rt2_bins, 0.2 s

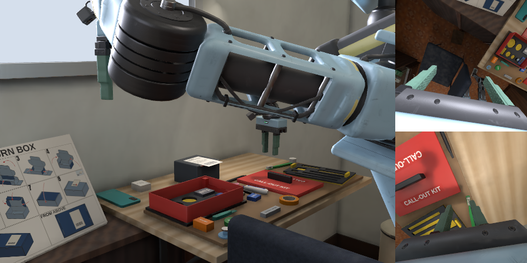R 529 -509 92, 1 1 -100, 91 -41 0, 40. L 490 296 376, 1 0 -100, 0 -100 0, 110. Base. Camera 3 867 438, 51 -84 -19, -86 -52 -1

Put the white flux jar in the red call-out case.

0 121 92 128 128 128 123 162 128 128 128 128 128 128 0 128 128 128
